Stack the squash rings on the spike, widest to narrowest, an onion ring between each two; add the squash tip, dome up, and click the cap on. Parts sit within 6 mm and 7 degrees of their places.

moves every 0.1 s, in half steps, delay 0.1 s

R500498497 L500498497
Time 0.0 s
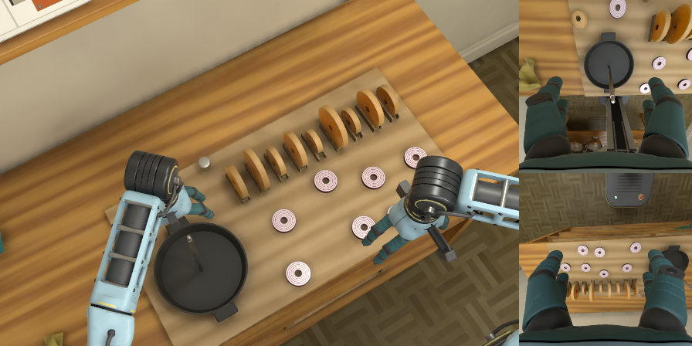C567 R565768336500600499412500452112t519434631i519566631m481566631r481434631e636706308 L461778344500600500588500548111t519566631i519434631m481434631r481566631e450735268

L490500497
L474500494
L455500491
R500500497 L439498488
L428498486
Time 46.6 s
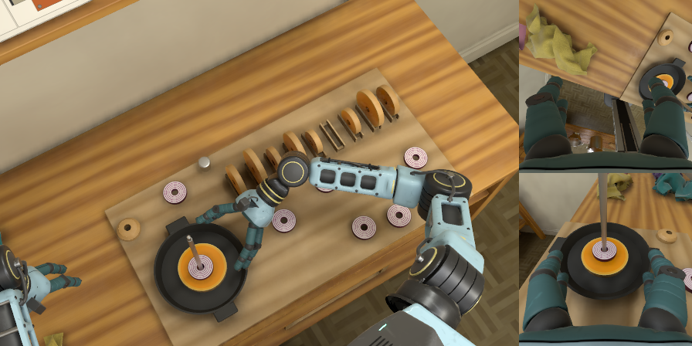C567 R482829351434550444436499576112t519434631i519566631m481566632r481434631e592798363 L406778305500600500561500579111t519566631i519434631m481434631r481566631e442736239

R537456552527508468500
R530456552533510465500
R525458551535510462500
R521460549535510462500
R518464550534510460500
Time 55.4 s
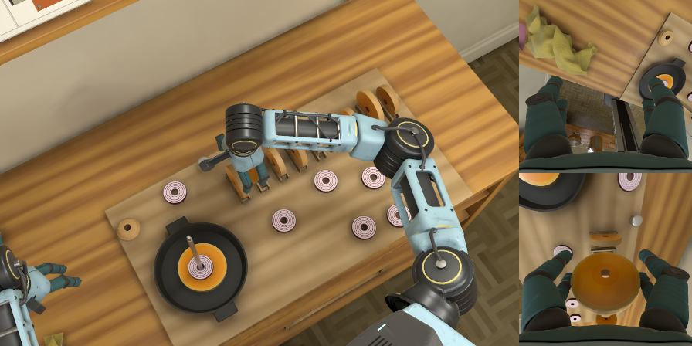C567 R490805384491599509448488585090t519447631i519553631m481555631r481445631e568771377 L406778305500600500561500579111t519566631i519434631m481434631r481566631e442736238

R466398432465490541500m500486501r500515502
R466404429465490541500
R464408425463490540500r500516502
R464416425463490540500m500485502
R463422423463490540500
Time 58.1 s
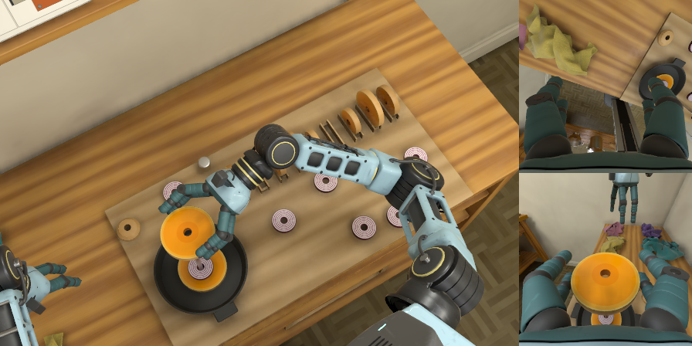C567 R468776339427528437434500576090t519447631i519553631m481554631r481445631e577794368 L406778305500600500561500579111t519566631i519434631m481434631r481566631e442736239

R503546497
R503562497
R501582498r500522501
R501604498500500500500
R501624498m500477501r500523501
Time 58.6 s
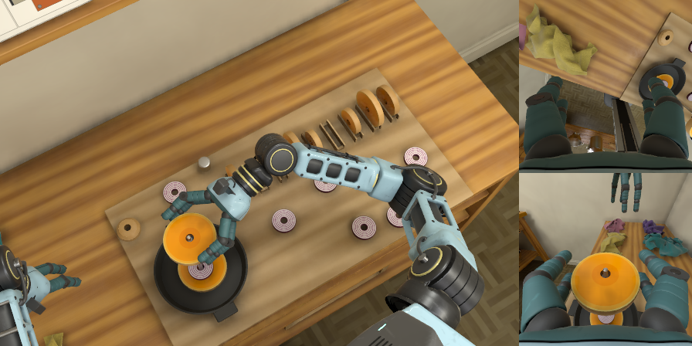C567 R468786339428528437434500575090t519447631i519553631m481554631r481446630e579798365 L406778305500600500561500579111t519566631i519434631m481434631r481566631e442736239

R503638497
R503646497
R503644497
R503638497r500524501
R503620497m500476501e495528469
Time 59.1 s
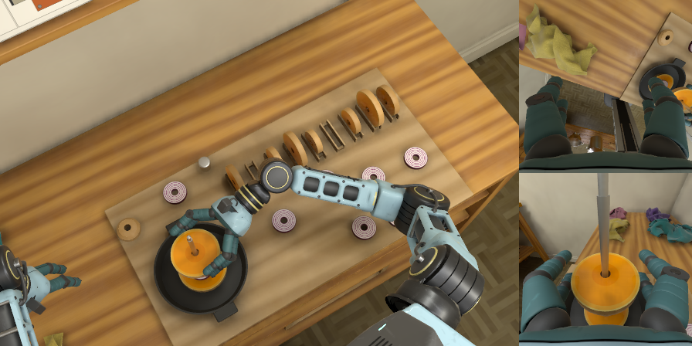C567 R468812339428527437434500575090t519447631i519553631m481554631r481446630e582806357 L406778305500600500561500579111t519566631i519434631m481434631r481566631e442736239

R504602498r500524502e494522476
R504574498
R504550498
Rr500525501
R501514498r500525501
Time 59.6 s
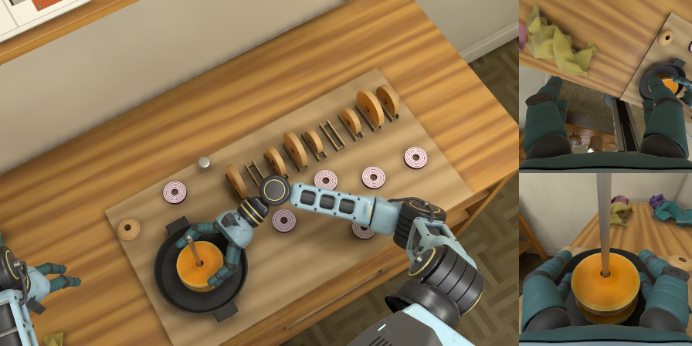C567 R468831339428527437434500575090t519447631i519553631m481554631r481446631e582811352 L406778305500600500561500579111t519566631i519434631m481434631r481566631e442736239

R501504498m500475501
hold
hold
R503500500t500493500i500507500m500482503r500518504
Rt500490501i500513500m500490506r500511506
Rt500491500m500492506r500509506
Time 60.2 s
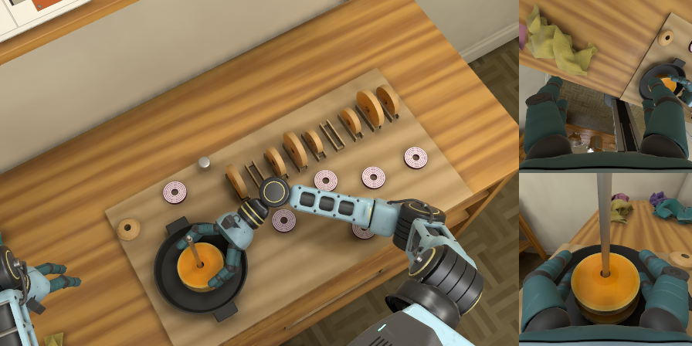C567 R468833339427528437434500575093t519445631i519554631m481554631r481446631e581811352 L406778305500600500561500579111t519566631i519434631m481434631r481566631e442736239

R501498498t500493500m500494505r500507505
Rm500495503r500505503
Rm500496502r500503502
Rm500497501r500502501
R501498498m500499500r500501500
R507496504m500501500r500500499
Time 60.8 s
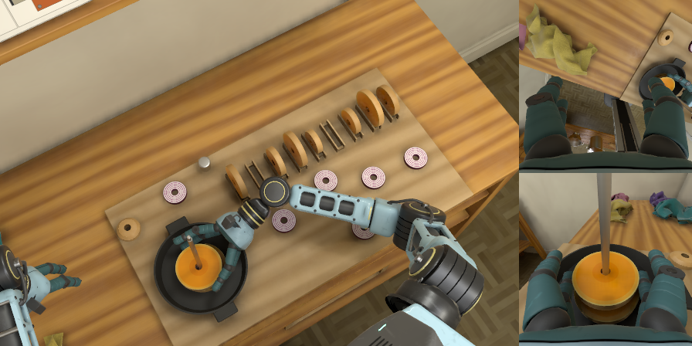C567 R468833339427528437434500576112t519434631i519566631m481558635r481442635e582811352 L406778305500600500561500579111t519566631i519434631m481434631r481566631e442736239

R515494510m500502499r500498499
R529490522m500503499r500497498
R541486532m500505498r500495498
R556478545m500506497r500494497
R570474554r500495498
